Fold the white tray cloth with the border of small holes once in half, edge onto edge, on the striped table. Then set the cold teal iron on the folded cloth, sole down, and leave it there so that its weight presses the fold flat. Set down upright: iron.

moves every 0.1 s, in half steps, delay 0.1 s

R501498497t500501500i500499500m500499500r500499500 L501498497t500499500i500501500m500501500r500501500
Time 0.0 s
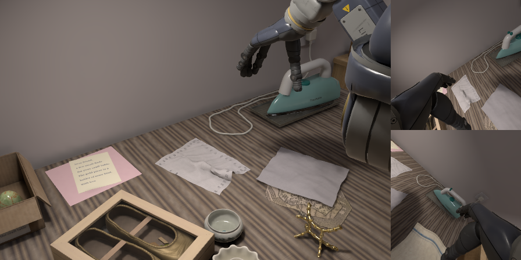C531 R630574477500600500435500576096t515488623i521606624m504606625r487607622l472604602e684581424 L541573427500600500565500424096t515512623i521394624m504394625r487393622l472396602e598575370

R495500496t500509501i500491501m500491500r500491500l500493504 L498500497t500491501i500509501m500509500r500509500l500507504
R484504494t500511501i500487501m500488500r500488500l500491505 L492504496t500489501i500513501m500512500r500512500l500509505
R467514491t500515501i500486501m500488500r500488500l501491504 L484508494t500485501i500514501m500512500r500512500l501509504
R449522489t500513500i500488500m500488500r500488500l501490504 L478512493500498500500t500487500i500512500m500512500r500512500l501510504
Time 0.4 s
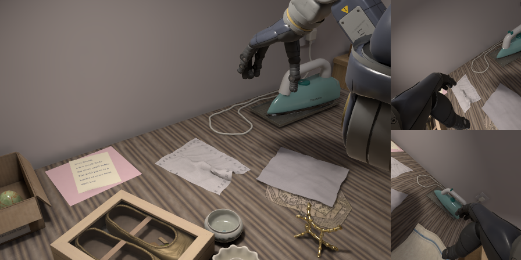C531 R628575477500600500435500576083t515497624i521594625m504596625r487597622l472597606e684582425 L540574427500600500565500424083t515503624i521406625m504404625r488403622l472403606e597575370

R431530485t500512500i500489500m500488500r500488500l500492503 L470518492501496502500t500488500i500511500m500512500r500512500l500508503
R418534484t500502500i500500499m500499500r500494500l500494502 L460526489501496502500t500498500i500500499m500501500r500507500l500506502
R411538481501500502500t501514500i500494500m500496500r500495500l500494500e466520518 L452530487502496499500t500486500i500506500m500504500r500506500l500506500
R409538481t500503500i500497500m500496500r500497500l500498500e465518519 L446532486502496499500t500497500i500503500m500504500r500503500l500503500
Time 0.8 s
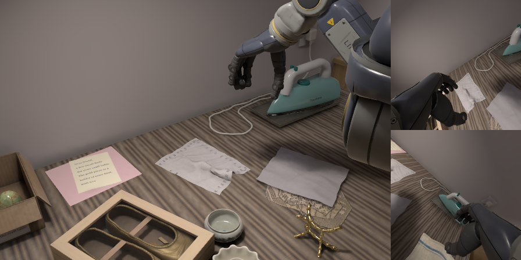C531 R612583474500600500435500576063t515509624i521585625m504587625r488585622l472587610e678586428 L532579425500600500567500425063t515491624i521415625m504413625r488415622l472413610e595578370

R410538482t500512499i500492500l500498500e460518523 L446534486501496502500t500488499i500508500l500502500
R410540482503498501500t501525494i500485498m500490498l500499500e455516524 L445536484501496502500t502475494i500515498m500510498l500501500
R410540482t500497500i500501500m500499500e454516525 L444536485501494502500t500503500i500499500m500501500
R410538482501500502500e449514525 L444534485501494502500
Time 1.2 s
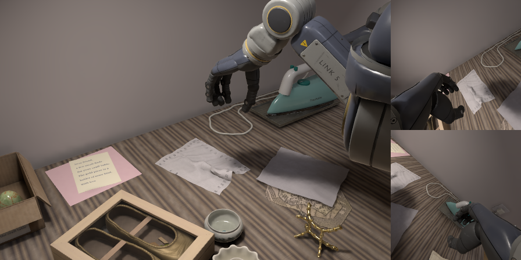C531 R592592471500600501434499576032t516529622i521573625m504578624r488582622l473584610e669589433 L520587423499600501569501428031t516471622i521427625m504422624r488418622l473416609e589583371

R410538482t499483502e447510525 L445534487501496502500
R410540482501500502500e445510523 L445534487500496500500
R411540481e443510523 L444536485500494500500
R411538481e442506521 L444536485501494502500t500501500
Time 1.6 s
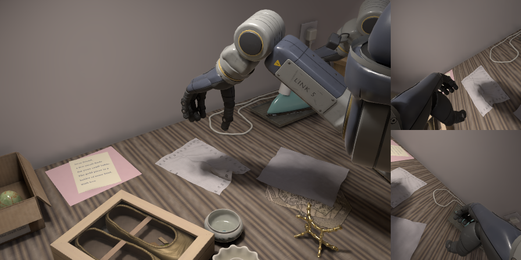C531 R571601467499600501435499576053t515513624i521581625m504581625r488582622l473584609e657591439 L507595420499600501572501430053t515487624i521419625m504419625r488418622l473416609e583586373

R410538482 L444534485
R410540482501500502500 L446534486501496502500
R411540481 L446536486503494501500
R413538483 L444536485503494501500e473508507
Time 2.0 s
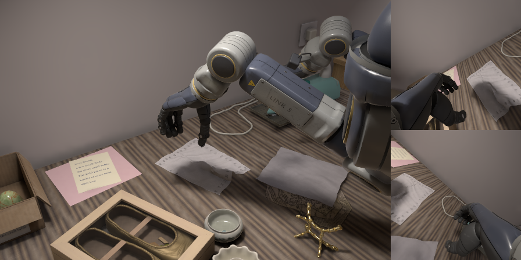C531 R551611464499600501434499576054t515513624i521581625m504581625r488582622l473584609e642592444 L495603418498600501574502433054t515487624i521419625m504419625r488418622l473416609e577589373

R411538484503500501500 L444534485501496502500
R410538482e431490509 L445534487501496502500
R410538482502498503500e432488503 L448534485501496502500
R411538484e430490497 L455530487501496502500
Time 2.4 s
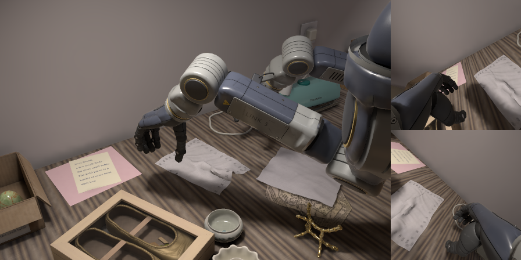C531 R531620460499600502434498575054t515513624i521581625m504581625r488582622l473584609e627591446 L482612415498600502577503436054t515487624i521419625m504419625r488418622l473416609e570591375

R419536485e432490493 L462524490501496502500
R430530487e439488493 L467518491
R449520489 L478512493500498500500
R468512493 L488508496
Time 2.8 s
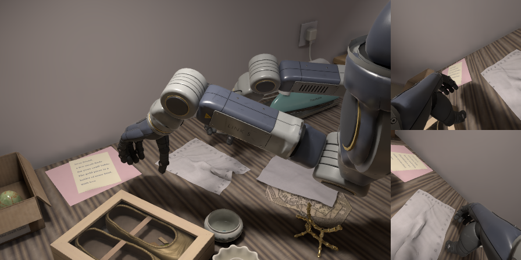C531 R514627457498600502434497575054t515513624i521581625m504581625r488582622l473584609e612589445 L474617414497600502578503438054t515487624i521419625m504419625r488418622l473416609e564592375

R485506496 L496502498
hold
hold
hold
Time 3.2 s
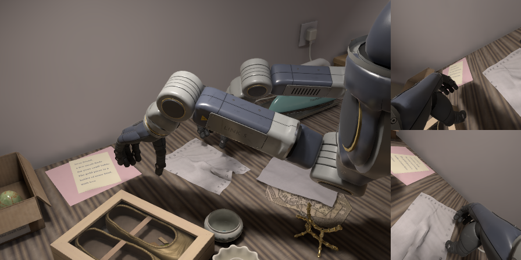C531 R510629457498600503434497575054t515513624i521581625m504581625r488582622l473584609e607588444 L473618413497600502578503438054t515487624i521419625m504419625r488418622l473416609e563592375

hold
hold
hold
L501498497
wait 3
R502504499
R502514499
R502526499
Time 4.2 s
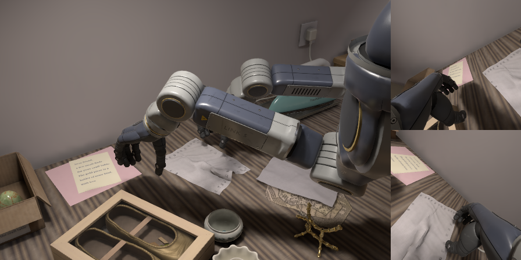C531 R510629457498600503434497575054t515513624i521581625m504581625r488582622l473584609e608588444 L473617413497600502578503438054t515487624i521419625m504419625r488418622l473416609e563592375

R502534499
R502534499
R502528499
R502520499
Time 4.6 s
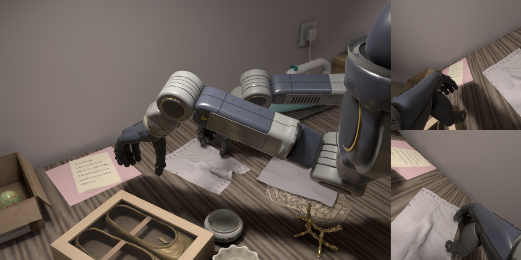C531 R511636457498600502434497575054t515513624i521581625m504581625r488582622l473584609e608591442 L473617413497600502578503438054t515487624i521419625m504419625r488418622l473416609e563592375

R499514498
R502512499
hold
Rt502500501
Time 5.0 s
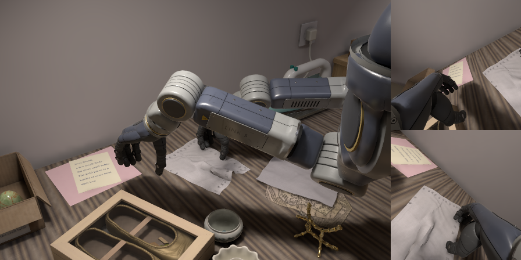C531 R510638457498600502434497575054t514512624i521581625m504581625r488582622l473584609e608591441 L473617413497600502578504438054t515487624i521419625m504419625r488418622l473416609e563592375

hold
R503510498503502501500t502501501r500497500l500497500
R505510497t501508500i500497500m500498500r500494500l500494500 L502498499
R504508495t501503500m500497500r500497500l500498500
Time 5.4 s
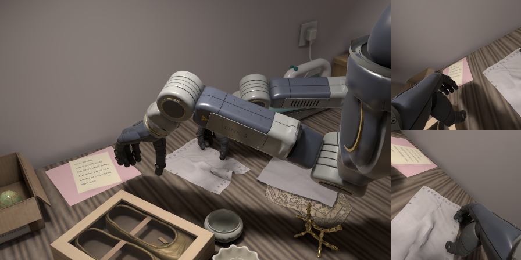C531 R510638457498600502434497575055t514512624i521581625m504581625r488581622l473583609e608591441 L473617413497600502578503438054t515487624i521419625m504419625r488418622l473416609e563592375

R505508497t501504500i500498500m500499500r500496500l500497500
R505508497t502513498i500494499m500496499r500496500l500497500
R507508495t501505500i500496500m500495500r500497500l500497500
R507508495t501500500i500495500r500497500l500496500
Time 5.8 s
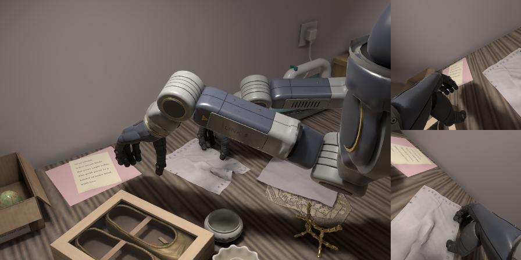C531 R511638456498600502434497575048t514515624i521577625m504579625r488576622l472578609e609592441 L473617413497600502578503438054t515487624i521419625m504419625r488418622l473416609e563592375

R505506497t501497501m500496501
R504506495t501505500i500498500m500499500r500496500l500496500e504498502
R505506494t501514498i500494499m500497499r500496500l500497500
R505506494t501503501i500496501m500494500r500495500l500496500
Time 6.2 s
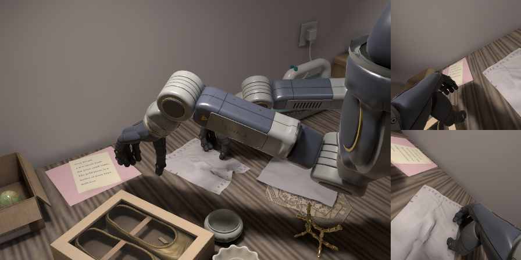C531 R512638456498600503434496575039t514519624i521573625m504574626r488572622l472574609e609592441 L473617413497600502578503438054t515487624i521419625m504419625r488418622l473416609e563592375

R505506497t501502501i500496500m500495500r500497500
R505506497t500501501i500496500m500496500r500496500l500496500
Rt500502501m500496500
R505506494t500502501i500496500m500495500r500496500l500495500
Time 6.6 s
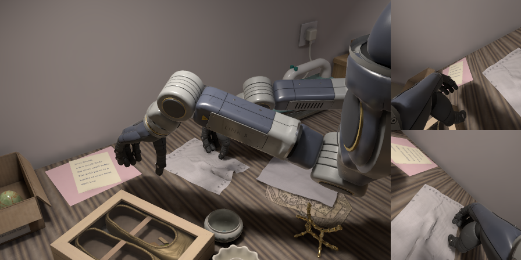C531 R512638455498600503434496575027t515526624i521567625m504568625r488567622l472570609e610592441 L473617413497600502578503438054t515487624i521419625m504419625r488418622l473416609e563592375

R505506494t500503500i500497500
R505508494t500503500i500496500m500495500r500496500l500495500
R507506495t501503500i500496500r500497500
R507506495500500500500i500496500m500495500r500495500l500496500
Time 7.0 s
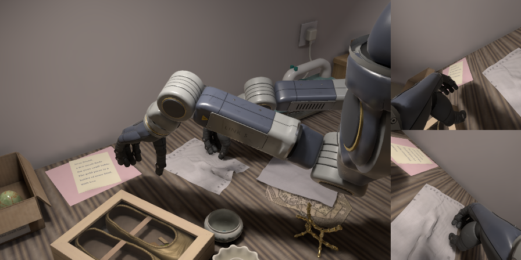C531 R513638454497600503434496575017t514531624i521563625m504563625r488563622l472565609e610592441 L473617413497600502578503438054t515487624i521419625m504419625r488418622l473416609e563592375

Rt501502501i500497500
R505504497t500502501i500496500m500495500r500495500l500496500
R505504497t500503501m500497500
R505504497t500504500i500495500m500495500r500494500l500494500
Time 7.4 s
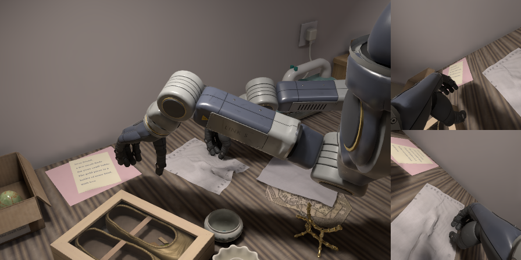C531 R513638454497600503434496575009t515535624i521558625m504558625r488558622l472560609e611593441 L473617413497600502578503438054t515487624i521419625m504419625r488418622l473416609e563592375

R505504497t500505500i500495500m500495500r500494500l500494500
R505502497t500505500i500495500m500495500r500494500l501494500
R503502498t500505500i500495500m500494500r500494500l501494500
Rt500505500i500495499m500495500
